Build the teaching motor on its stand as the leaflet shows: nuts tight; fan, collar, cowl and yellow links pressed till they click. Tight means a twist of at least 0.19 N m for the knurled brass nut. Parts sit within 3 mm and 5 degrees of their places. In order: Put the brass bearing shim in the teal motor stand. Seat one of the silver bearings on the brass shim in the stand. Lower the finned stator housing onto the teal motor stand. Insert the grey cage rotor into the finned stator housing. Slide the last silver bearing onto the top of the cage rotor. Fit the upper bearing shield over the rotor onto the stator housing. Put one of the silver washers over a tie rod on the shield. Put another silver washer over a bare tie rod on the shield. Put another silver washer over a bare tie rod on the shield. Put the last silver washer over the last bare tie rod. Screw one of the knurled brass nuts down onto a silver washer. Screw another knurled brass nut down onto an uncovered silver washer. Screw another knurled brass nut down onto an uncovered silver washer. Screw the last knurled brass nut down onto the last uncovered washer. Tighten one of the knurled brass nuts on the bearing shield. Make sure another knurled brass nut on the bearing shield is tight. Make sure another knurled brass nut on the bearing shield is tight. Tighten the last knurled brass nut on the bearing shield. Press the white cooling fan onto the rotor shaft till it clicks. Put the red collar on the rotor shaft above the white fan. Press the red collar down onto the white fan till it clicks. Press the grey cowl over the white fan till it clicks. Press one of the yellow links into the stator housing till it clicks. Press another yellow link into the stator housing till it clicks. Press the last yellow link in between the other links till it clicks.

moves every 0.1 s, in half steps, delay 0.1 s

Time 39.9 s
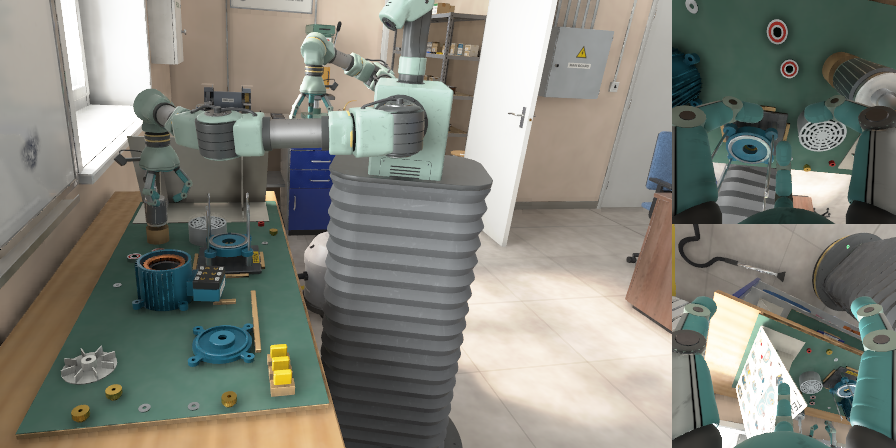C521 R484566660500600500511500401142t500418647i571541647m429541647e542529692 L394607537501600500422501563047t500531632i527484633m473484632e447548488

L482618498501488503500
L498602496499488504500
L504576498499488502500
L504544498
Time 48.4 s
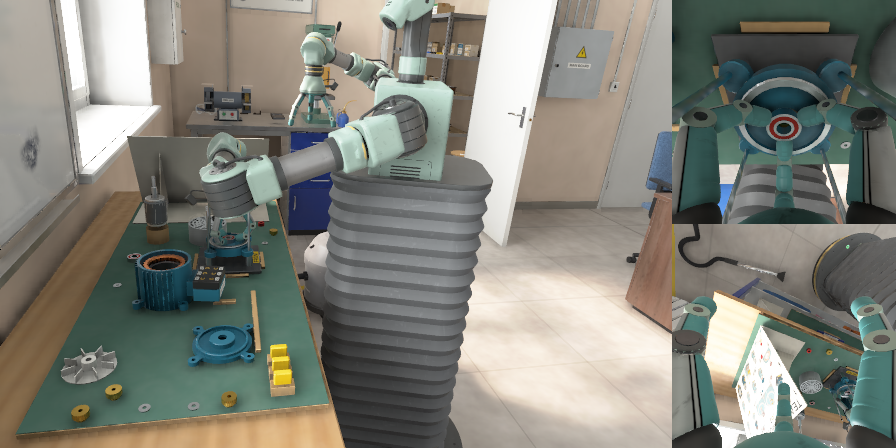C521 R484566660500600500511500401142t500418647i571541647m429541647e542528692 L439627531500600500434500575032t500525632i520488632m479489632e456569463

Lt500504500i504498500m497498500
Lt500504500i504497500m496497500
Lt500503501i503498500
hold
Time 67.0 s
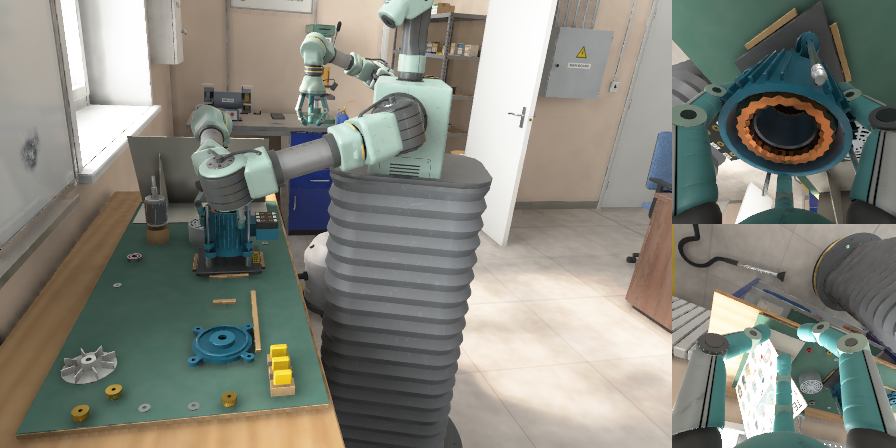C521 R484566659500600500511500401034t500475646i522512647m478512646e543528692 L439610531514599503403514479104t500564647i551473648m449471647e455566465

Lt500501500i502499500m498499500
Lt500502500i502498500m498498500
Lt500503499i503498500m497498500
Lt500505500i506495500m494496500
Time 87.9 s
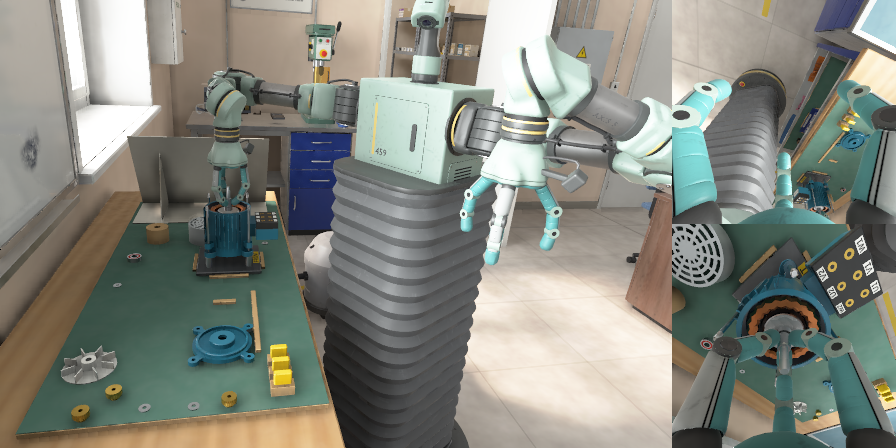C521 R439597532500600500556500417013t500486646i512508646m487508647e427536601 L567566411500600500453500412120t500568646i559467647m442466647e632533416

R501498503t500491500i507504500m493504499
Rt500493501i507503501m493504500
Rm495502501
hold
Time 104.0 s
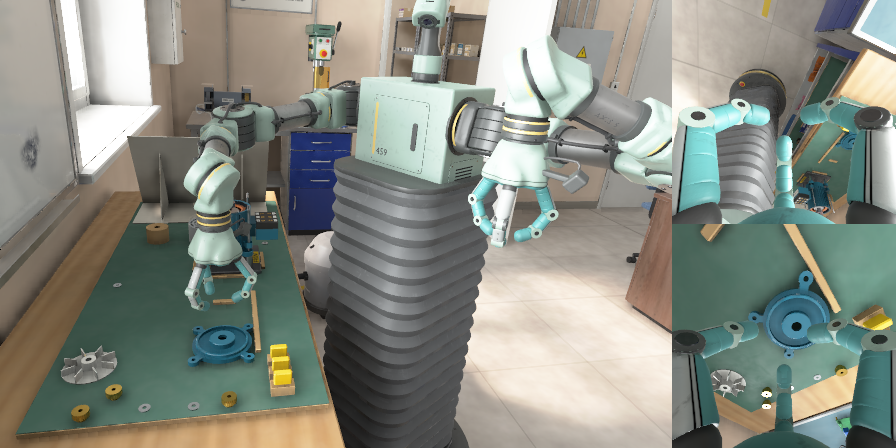C521 R453620443500600501556500417055t500464640i530517636m470518636e447549515 L567566410500600500453500412034t500527633i521488633m479488633e632533416

R513536485t500499499
Rt500499498 Lm499499501
hold
hold
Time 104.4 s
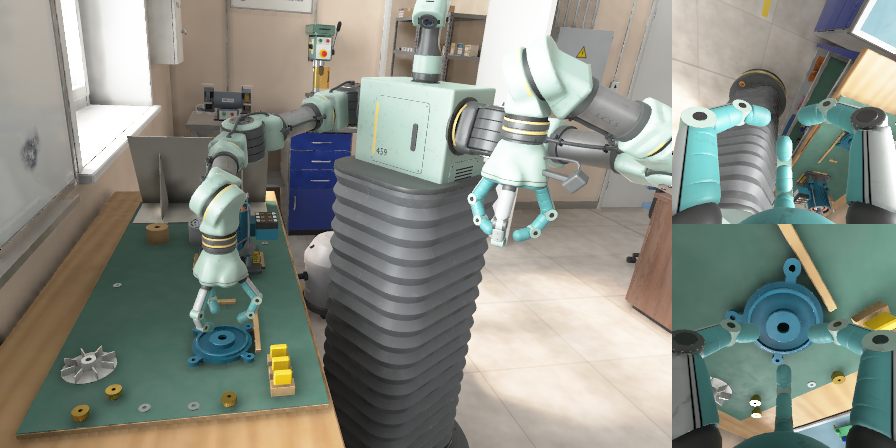C521 R455626440500600500556500417055t500464637i531518636m470517636e454554510 L567566410500600500453500412032t500524633i520488633m479488632e632533416

hold
hold
hold
hold
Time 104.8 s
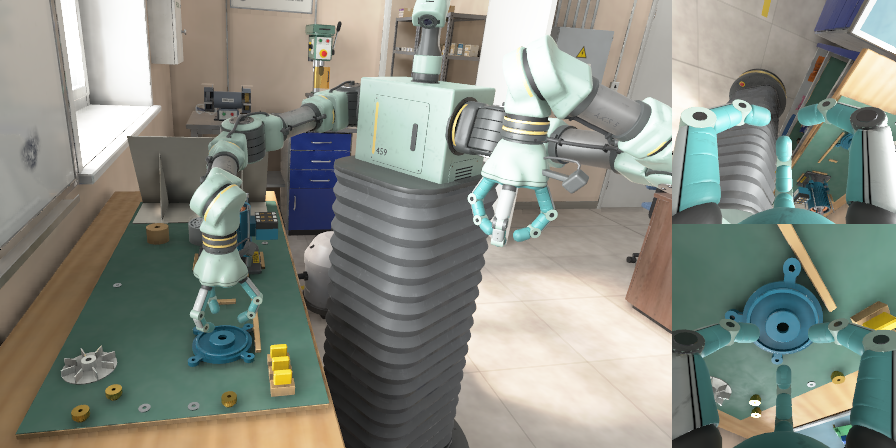C521 R455626440500600500556500417055t500464637i531518636m469517636e454554510 L567566410500600500453500412032t500524633i520488633m479488633e632533416

R499496504
L498496506
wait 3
R501512506 L501498503e492506497
R499526504 Le492506497
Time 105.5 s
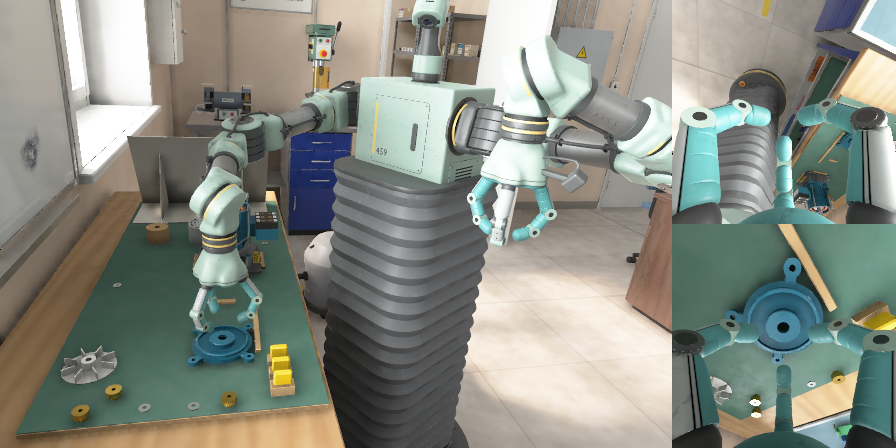C521 R455626440500600500556500417055t500464637i531518636m469517636e453554510 L567566411500600500453500412032t500524633i520488633m479488633e632533416

R501542506
R501546503
R501542503
R501536503
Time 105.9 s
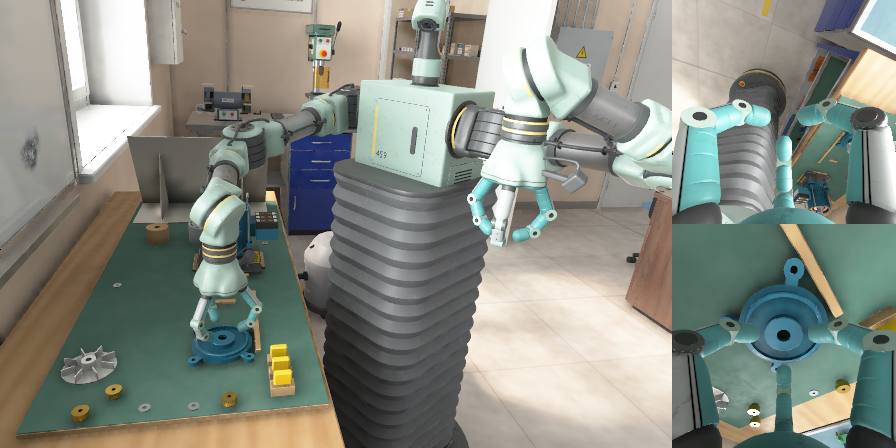C521 R455633440500600500556500417055t500464637i531518636m469517636e455560509 L567566410500600500453500412032t500524633i520488633m479488633e632534416

R501520506
hold
hold
R499498504
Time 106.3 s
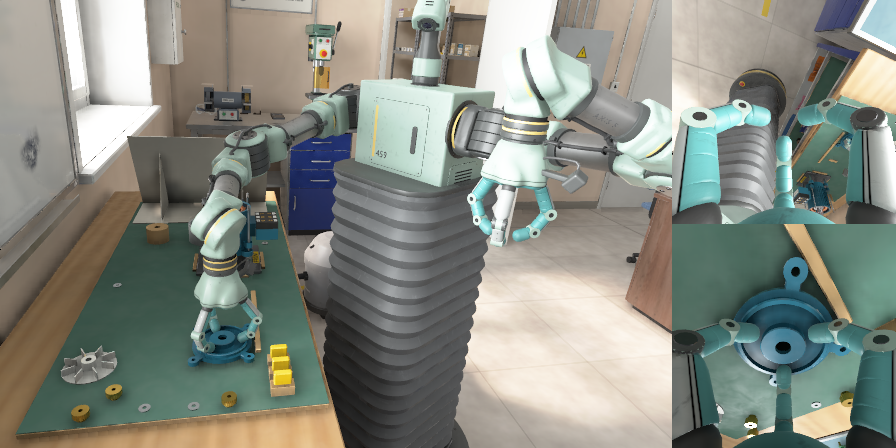C521 R455637440500600500556500417055t500464637i531518636m469517636e456562509 L567566410500600500453500412032t500524633i520488633m479488633e632534416

hold
Rt500503498i496498496m504498496
Rt500506495i495497496
Rt500505496m504498497
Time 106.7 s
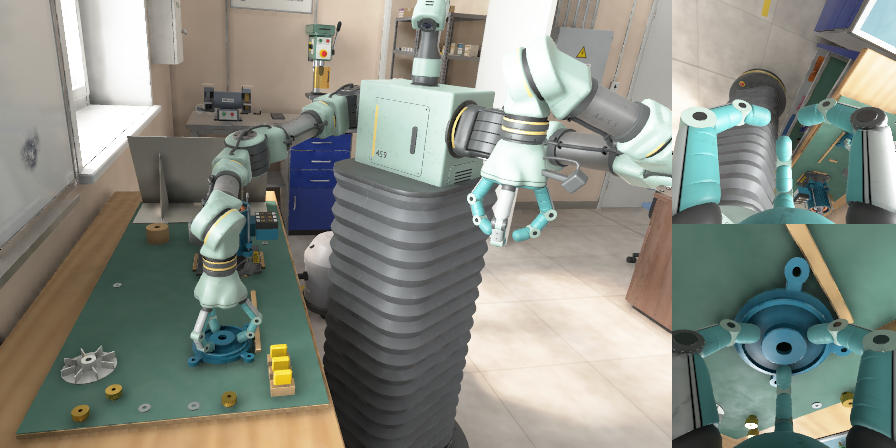C521 R455637440500600500556500417051t500466636i529517634m471516634e456562509 L567566410500600500453500412032t500524633i520488633m479488633e632534416

Ri496498499m504498499
Ri496497500m504497500
Rt500501500i496498500m504497500
Rt500502500i501500500m501500500
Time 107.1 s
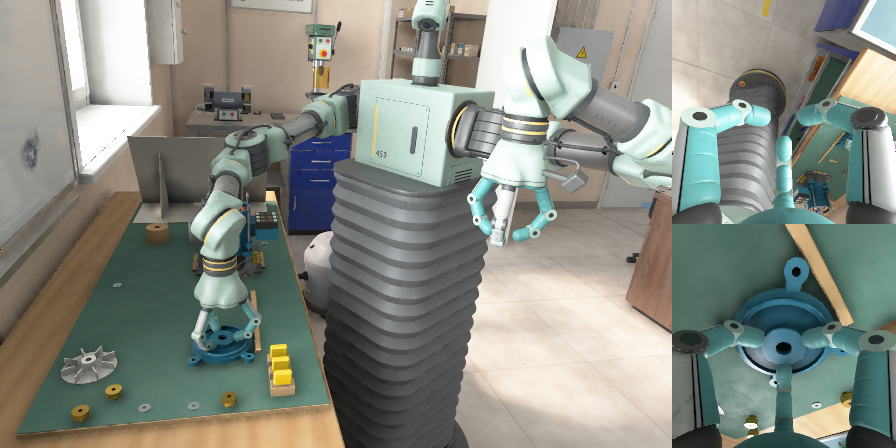C521 R455637440500600500556500417042t500470632i525514633m475514633e456562509 L567566410500600500453500412032t500524633i520488633m479488633e632534416

Rt500502500i501500500m500501500
Rt500506500
hold
Rt500502499i496498498m504497498
R503500502t500502498i494497497m506496497
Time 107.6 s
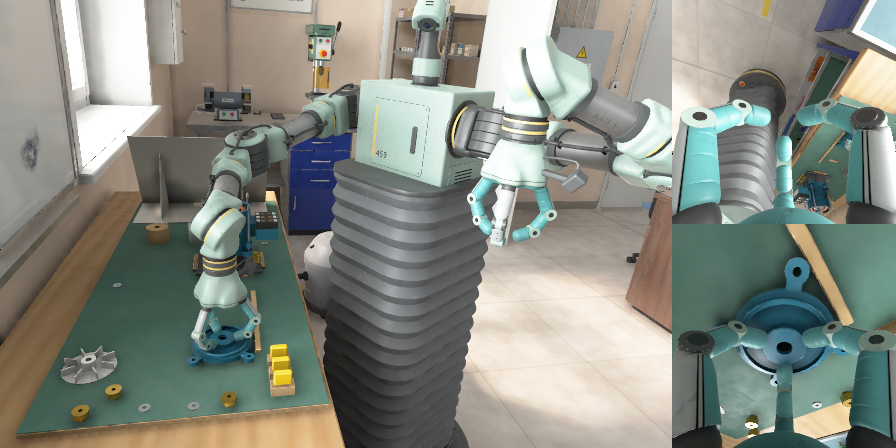C521 R455637440500600500556500417040t500473633i525514633m476515633e456562509 L567566411500600500453500412032t500524633i520488633m479488633e632534416

hold
Rt500503498i493497497m507496497
Rt500504498
Rt500505498i492497497m508496497
Rt500506498i491497497m509496496
hold
R502498504t500507497i490496496m511495495
R502492504i489495495
R501482506t500508496i488495494m512494494
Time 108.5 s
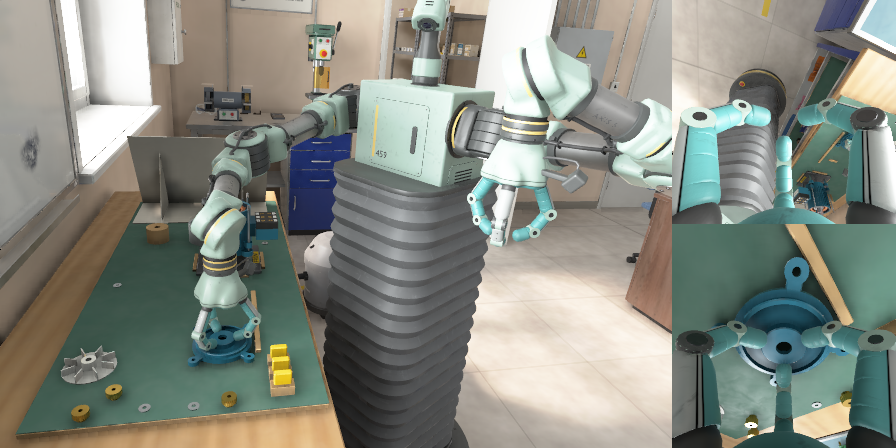C521 R455637440500600500556500417040t500473632i525514632m476514633e456562509 L567566410500600500453500412032t500524633i520488633m479488633e632534416

R501468510
R497454519t500509496i486494493m514493493
R492442540 Lt500497499i496503498m504503498
R488432564t500510495i485493492m515492491 Lt500498500i499501500m502501500
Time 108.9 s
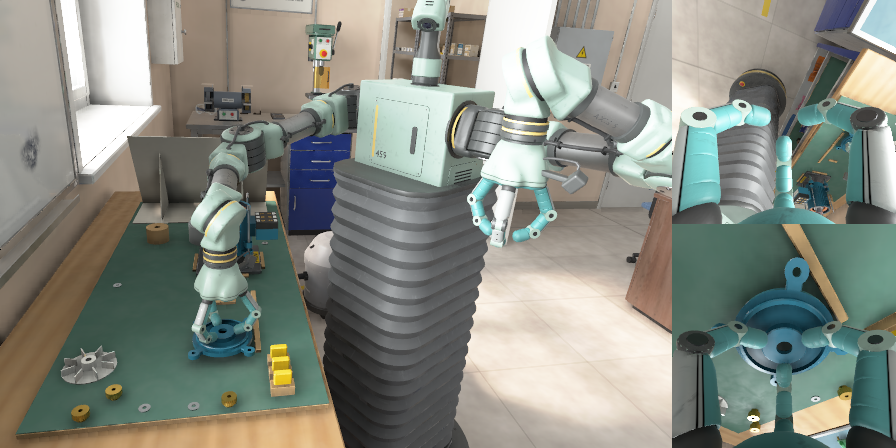C521 R455633441500600500556500417040t500473633i525514633m476514633e454559510 L567566410500600501453500412032t500524633i520488633m479488633e632534416

R484424588i484492491m516491490 Lt500496498i495503497m505503497
R483418604500498500500 Lt500501500i500500501m500500501
R481418615t500511494i483491490m517490489 Lt500500501i501499501
R480418619i482491489m518490488 Lt500501501
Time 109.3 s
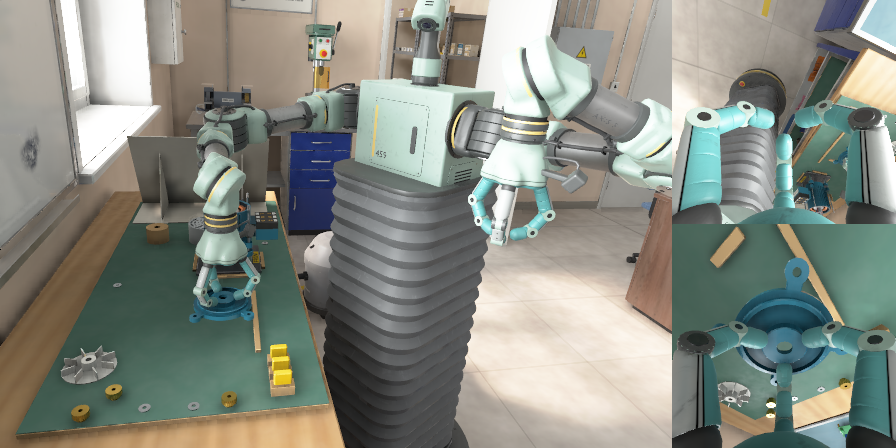C521 R452621455500600499557500418040t500473633i525514633m476514633e441552522 L567566410500600500453500412025t500522632i517490632m482490632e632534416

R480420619t500512493i481491489m519490488
R480420619
R480420619t500513492i480490487m520489486
R480420619
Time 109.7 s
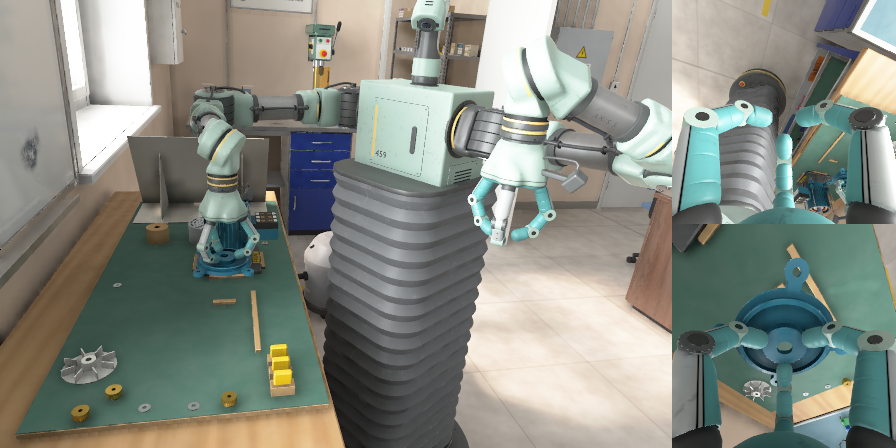C521 R448606477499600499557500418040t500473633i525514633m476514633e429541546 L567566410500600501453500412027t500522633i519489633m481489633e632534416

R480420619t500514492i478489486m521488485
R480420619
R478422618
R479422616
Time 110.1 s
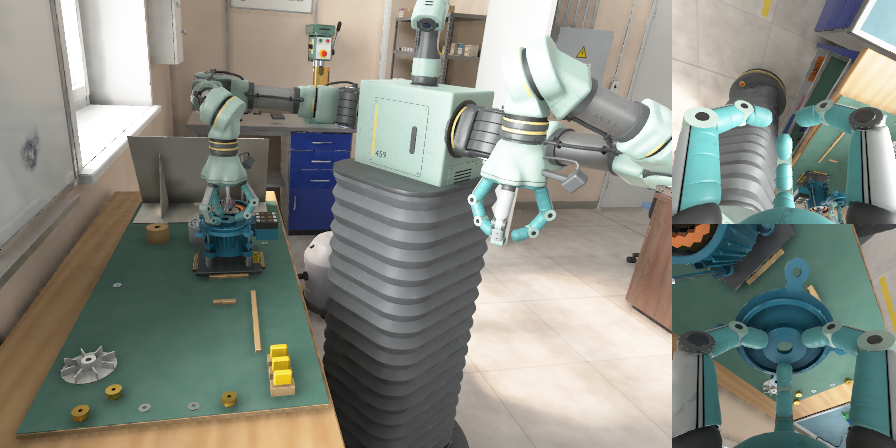C521 R445595495499600499557500418039t500473633i525514633m476514633e425535560 L567566410500600501453500412027t500522633i519489633m481489633e632534416

R479422616
R480422619501498498500
R479432621
R481448618
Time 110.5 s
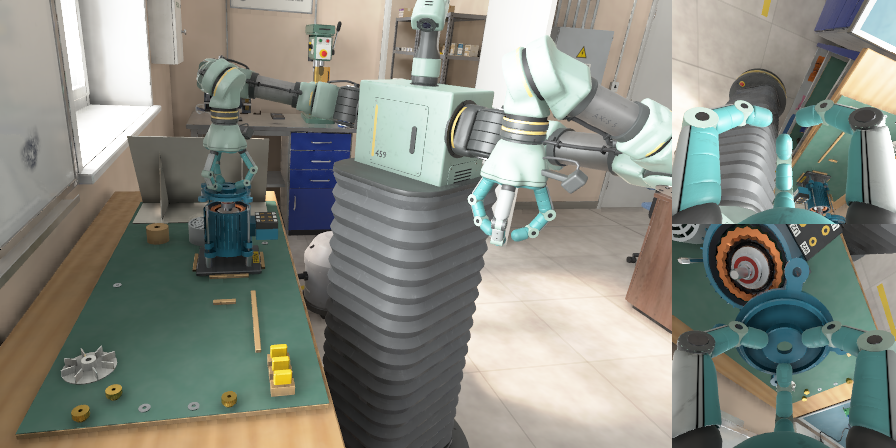C521 R441581517500600499557499418039t500473633i525514633m476514633e425527586 L567566410500600501453500412027t500522633i519489633m481489633e632534416

R483486600
R489520574
R493546543
R497552519
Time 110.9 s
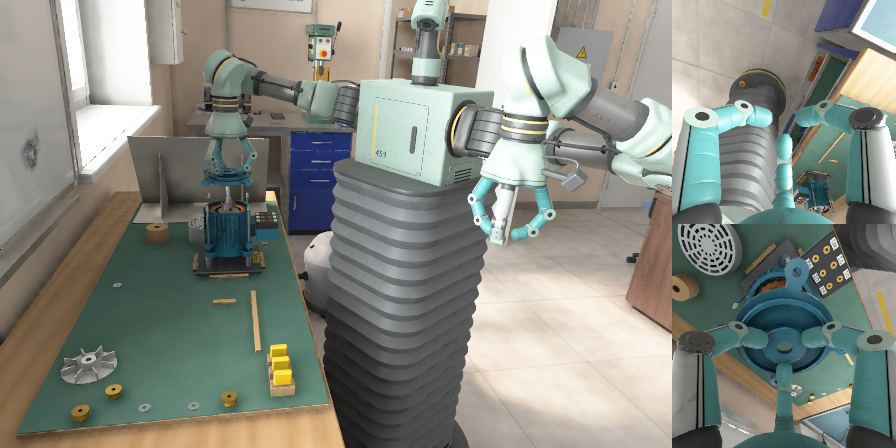C521 R439581530500600499557499418039t500473633i525514633m476514633e428527599 L567566411500600500453500412027t500522633i519489633m481489633e632534416

R500536507
hold
hold
hold
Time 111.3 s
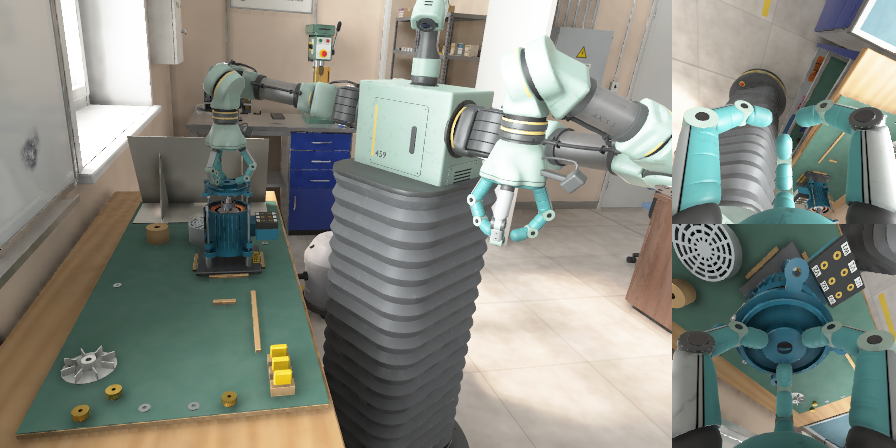C521 R438587532500600500558500418039t500473633i525514633m476514633e428531602 L567566410500600500453500412027t500522633i519489633m481489633e632534416

R502496501i478490485m522489485
hold
R500500500
R502508501
R503518502
